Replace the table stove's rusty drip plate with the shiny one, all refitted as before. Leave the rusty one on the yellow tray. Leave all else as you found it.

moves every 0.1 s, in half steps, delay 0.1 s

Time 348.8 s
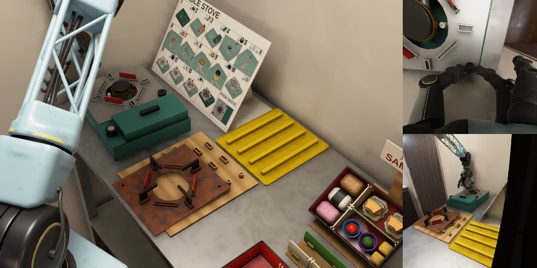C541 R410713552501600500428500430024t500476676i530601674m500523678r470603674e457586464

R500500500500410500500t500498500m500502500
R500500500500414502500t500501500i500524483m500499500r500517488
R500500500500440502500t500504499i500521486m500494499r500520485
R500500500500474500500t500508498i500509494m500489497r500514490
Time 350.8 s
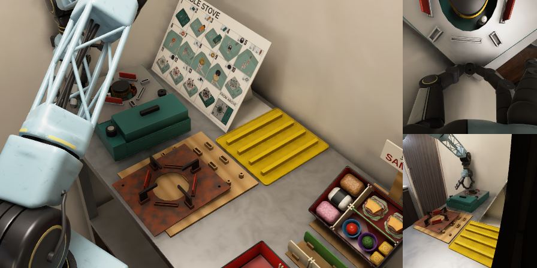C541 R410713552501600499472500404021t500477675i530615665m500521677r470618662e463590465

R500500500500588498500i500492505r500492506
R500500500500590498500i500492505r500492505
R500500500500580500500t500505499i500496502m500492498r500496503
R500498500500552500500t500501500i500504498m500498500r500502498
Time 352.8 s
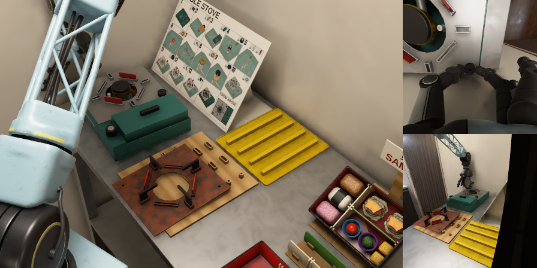C541 R410713551501600499417500445023t500476676i530610667m500523678r470610668e456585464

R500500500500420500500t500499500m500501500
R500500500500412502500t500499500
R500500500500412502500t500498500m500501500
R500502500500428500500t500503499i500511492m500496499r500510492
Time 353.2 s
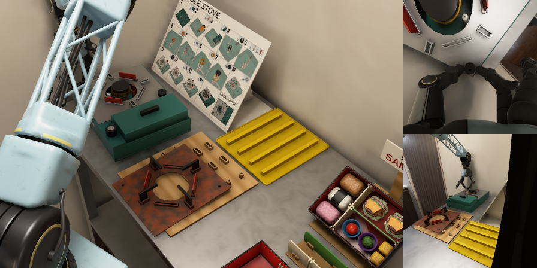C541 R410713552501600499458500409026t500475676i530612666m500524678r470613666e461588465

R500500500502460500500t500506498i500506496m500491497r500505496
R500500498500484500500t500509497i500497503m500487496r500495503
Rr500492506
R500500500500500500500i500492506r500492505
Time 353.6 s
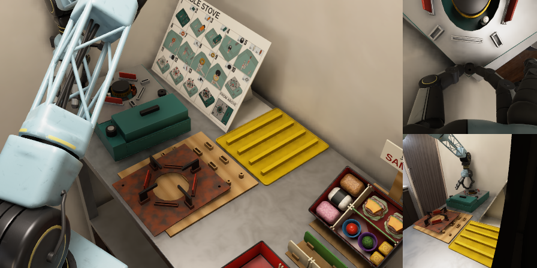C541 R410713551501600499485500401021t500477675i530616664m500521677r470615665e464590465

Ri500492505r500492505
Rt500507498i500492505r500492505
R500498500500520500500t500510497i500492505m500486495r500492505
R500498500500554500500i500492505r500492505
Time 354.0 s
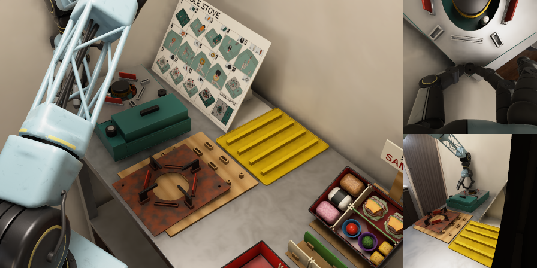C541 R410713552501600500482500402021t500477675i530606671m500521677r470605671e464590465

R500500500500578500500i500493504m500485495r500491504e478484497
R502500500500588500500
R502498500500590500500m500486495r500496502
R500498500500572498500t500504499i500501500m500493498r500501500
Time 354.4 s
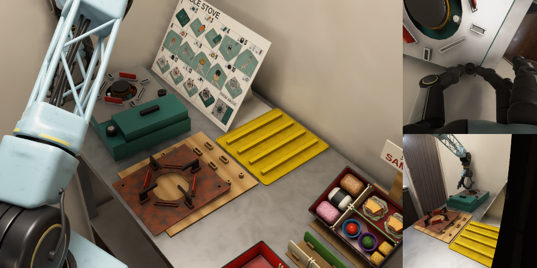C541 R410713552500600500425500434020t500478675i530599675m500521677r470595676e458586464

R500498500500540498500t500499500i500502499m500499500r500504499
R500500500500492500500m500501500
R502500500500442502500t500499500
R502500498500416502500
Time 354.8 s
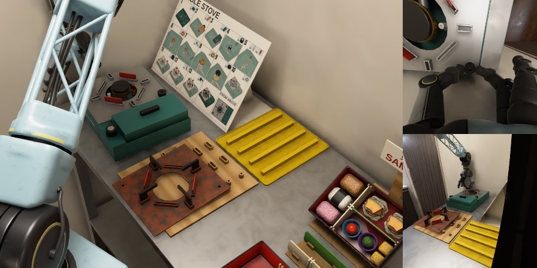C541 R410713552501600500426500432024t500476675i530600674m500523678r470599675e458586464

R500500498500410500500t500499500m500501500
R500500500500412500500i500512492r500514491e532526504
R498500500500436500500t500504499i500522485m500494498r500523484
R500500500500468500500t500508498i500513491m500487496r500514491
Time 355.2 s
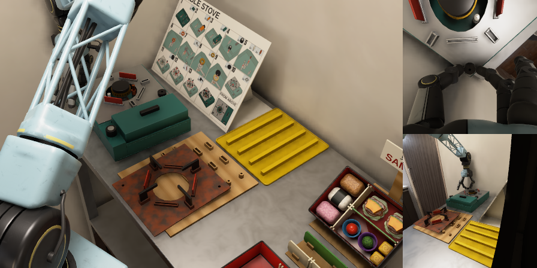C541 R410713552501600500475500403026t500475675i530606671m500524678r470606671e463589465

R498500498500512500500t500511497i500497502m500483495r500497502
R500500500500558500500i500492506m500485495r500492506
R500500500500582500500t500510497i500492505m500485495r500492505
R500500500500590500500t500510497i500492505r500492505
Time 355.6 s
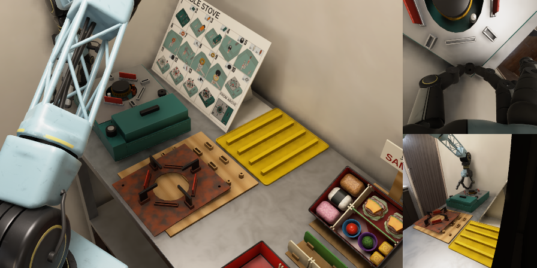C541 R410713552501600500448500414020t500477675i530610669m500521677r470610669e460588465

R500500500500588500500t500509498i500495503m500487496e472482498
R500500500500564500500t500504499i500501500m500495498r500500501
R500500500500532500500t500499500i500505497m500500499r500505497
R500500500500482500500m500501500
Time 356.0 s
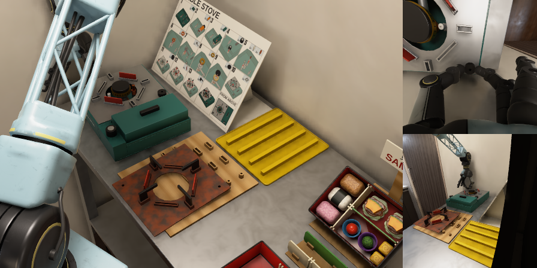C541 R410713552500600500415500447022t500477675i530608670m500522677r470609670e456584464

R500500500500436500500t500499500r500505496
R502500500500414500500m500501500r500505497
R500500500500412500500t500498500m500501500r500505497
R500500498500416500500t500501500i500515488m500499500r500517486
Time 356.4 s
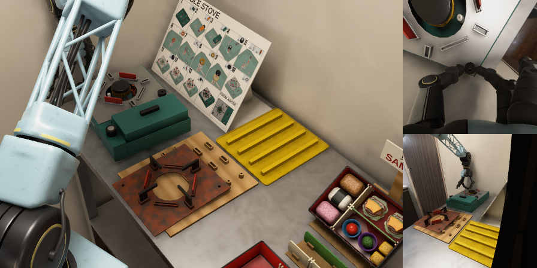C541 R410713552501600500449500414025t500475676i530610668m500524677r470609670e460587464

R500500498500440500500t500505499i500511491m500492498r500513490
R502500500500474500500t500510497i500501499m500486496r500507495
R500500500500524500500t500511496i500492506m500484494r500498502
R500500500500566500500t500511497m500484495r500492506e486488498
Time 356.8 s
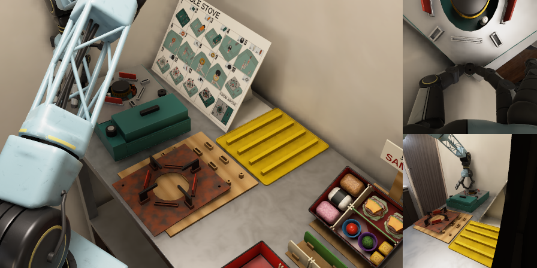C541 R410713552501600500480500402021t500477675i530618663m500521677r470619662e464590465

R500500500500584500500i500492505r500492506
R500500500500590500500i500492505r500493505
R498500500500586500500t500508497i500495503m500488496r500496503
R498502502500560500500t500502499i500502499m500495498r500501499
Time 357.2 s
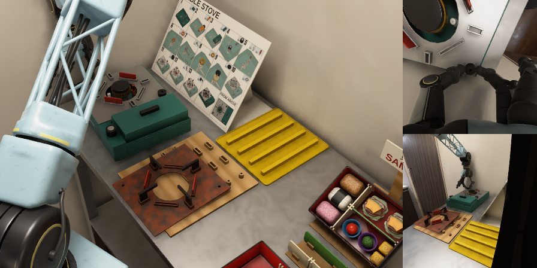C541 R410713551501600500422500438021t500478675i530607670m500522677r470610669e458585464

Rt500499500i500505497m500500499r500504497
R500502500500472500500t500498500i500505497
R500500498500428500500t500498500m500501500r500505496
R500500500500412500500t500498500
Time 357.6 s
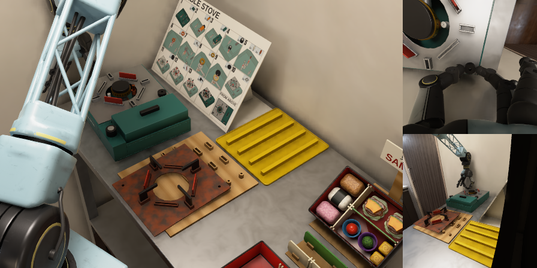C541 R410713551501600499431500427025t500475675i530612667m500523677r470610669e459586464

R500500500500412500500t500498500m500501500
R500502500500420502500t500501500i500512490m500499500r500515488
R500500500500446502500t500506498i500508494m500492498r500513490
R502500500500484500500t500511497i500498501m500486496r500506495
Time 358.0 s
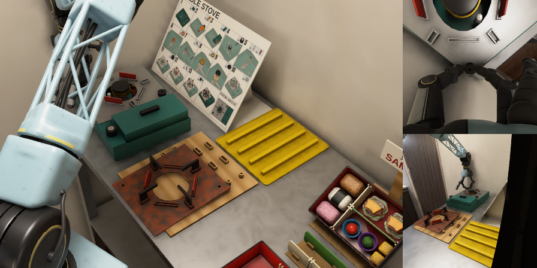C541 R410713552501600499478499402026t500475675i530617663m500523677r470615665e463590465

R500500500500532500500t500499501i500505496m500502501r500506494e494494499
R500498500500570500500t500502500i500504497m500497500r500504497
R500500498500586498500t500506498i500499501m500490497r500497502
R500500500500590498500t500510496i500492506m500483494r500492506
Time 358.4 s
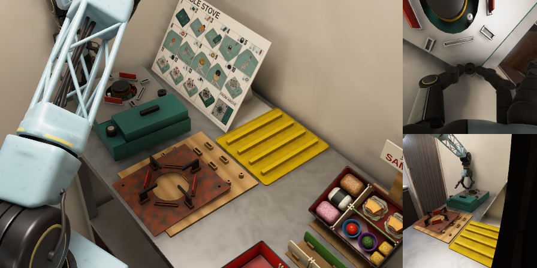C541 R410713552500600499450500414023t500476675i530622659m500523678r470623658e462589465

R500500500500580500500m500484494
R502500500500546500500t500511496i500492506m500483494r500492506
Rt500510497i500492505r500492505
Ri500492505r500492505
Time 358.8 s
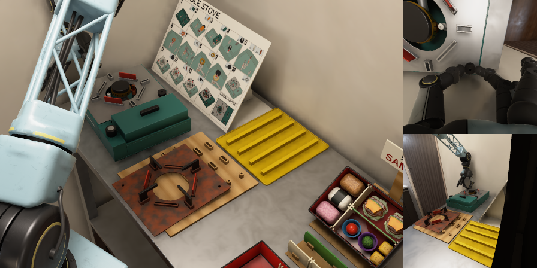C541 R410713552501600500416500445021t500477675i530612667m500521677r470613666e456585464

Ri500492505r500492505
R500500500500502500500t500506498i500496502m500489496r500496502
R500500500500508500500t500501499i500502499m500497499r500502499e504504501
R500500500500498500500t500499500i500505497m500501500r500505497
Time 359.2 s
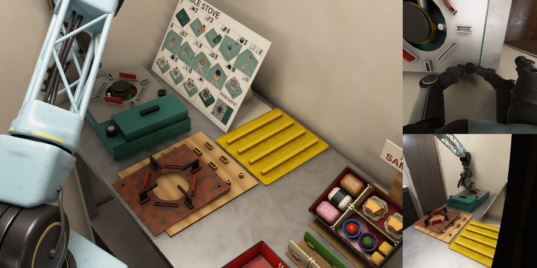C541 R410713552501600500415500447021t500477675i530604671m500522677r470605671e456585464

R500500500500460500500
R500500500500426500500t500499500m500501500
R500500498500412502500t500499500
R500500498500412502500t500499500
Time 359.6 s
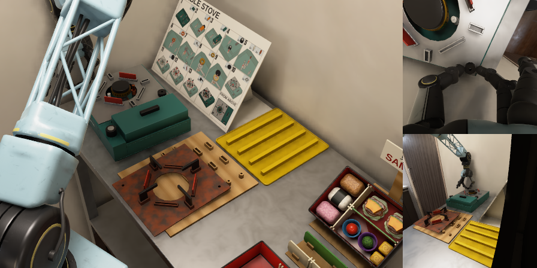C541 R410713552501600500440500420025t500475675i530609669m500524678r470609668e459587465

R500500500500424500500t500501500i500515489m500497499r500515489
R500500500500454500500t500506498i500510493m500490497r500509494
R500500500500492500500t500510497i500499501m500484495r500498501
R500500500500540500500t500510497r500492506
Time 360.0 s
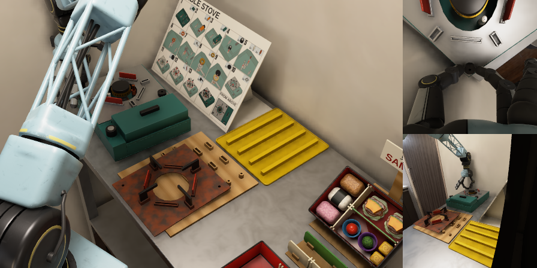C541 R410713552501600499482499402022t500476675i530619662m500522677r470619662e464591465

R500500500500576500500i500492506m500485495r500492506
R500500500500588500500t500509497i500492505r500492505
R502500500500590498500i500492505r500492505e474480497
R500502500500578498500t500505499i500498502m500492498r500498502
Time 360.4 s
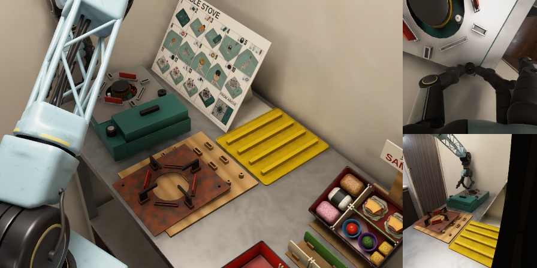C541 R410712551501600499428500431020t500478675i530607670m500521677r470607670e458586464

R500504502500548500500t500501500i500504497m500499500r500504497
R500504502500504500500t500498500m500501500r500505496
R502504500500452500500t500498500i500504497
R500504500500420500500t500498500i500505497m500501500
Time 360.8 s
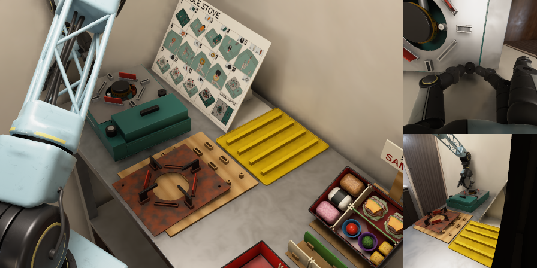C541 R410712552501600500419500441022t500477675i530607671m500522677r470610668e457585464

R500504500500410502500t500498500i500508495
R500502498500410502500i500505496r500501500
R500500498500428500500t500501500i500512490m500496499r500512491
R500500500500458500500t500506499i500508494m500489497r500506496
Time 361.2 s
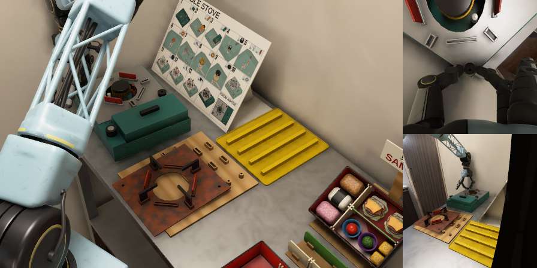C541 R410713552501600499477500403025t500475675i530612667m500523677r470614665e464590465

R500500500500504500500t500510498i500504497m500484495r500495503e486490498
R500500500500554500500t500509497i500496503r500492506e465470493
R500500500500582500500t500509497i500493505m500485495r500492505
R500500500500590500500t500510497i500493505m500485495r500492505
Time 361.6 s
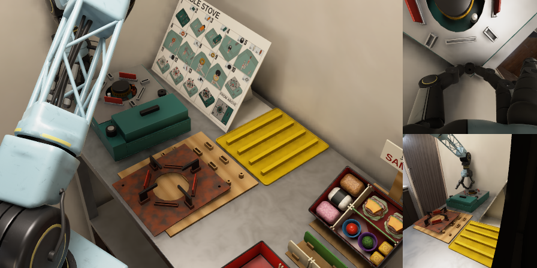C541 R409713551501600500458500409020t500477675i530615665m500520677r470612667e460588465

R504502501500590498500i500493504r500492505
R502502500500564498500i500493504r500492505
R498502502500528500500i500493504r500492504
Ri500492504r500492504
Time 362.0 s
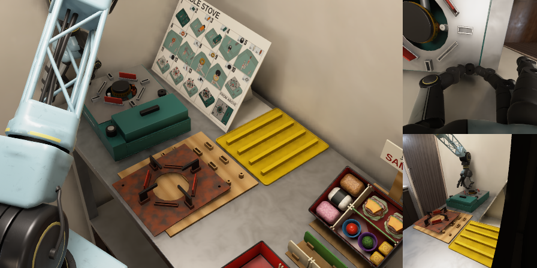C541 R410712551501600500417501444020t500478675i530606671m500521677r470602673e454583464

hold
R500500500500500500500i500494503m500484494r500496502
Ri500494503
Rt500507498m500487495
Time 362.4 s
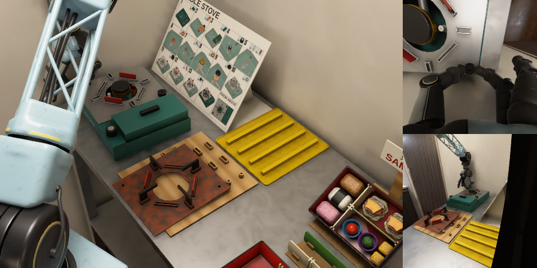C541 R410712551501600499416500445019t500478674i530599675m500521677r470596676e453582464

Rt500502500i500501500m500493498r500503499
Rt500501500i500508496m500495499r500508496
R500500500500500500500i500511494r500511494
Ri500510494r500511494
